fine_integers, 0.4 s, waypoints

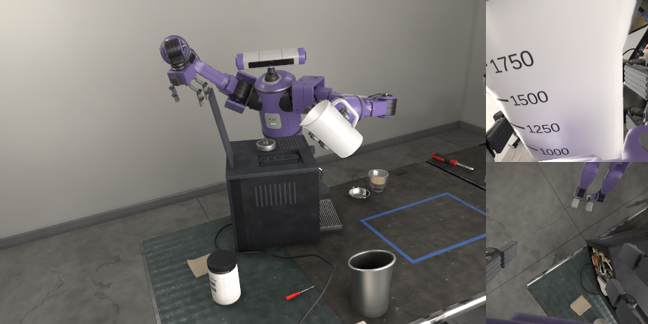R 503 -197 528, -27 0 -96, 0 100 0, 128. L 546 432 452, 90 44 2, 33 -64 -69, 118. Camera 1906 742 987, -81 -41 -42, -41 91 -10
50303,-19676,52826,10,-28701,-12,12794,54558,43208,45189,-17483,2675,-14729,11790

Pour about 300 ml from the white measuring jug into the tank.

50203,-19703,52870,19,-28698,-6,12796,54571,40847,45465,-17417,2875,-14578,10845
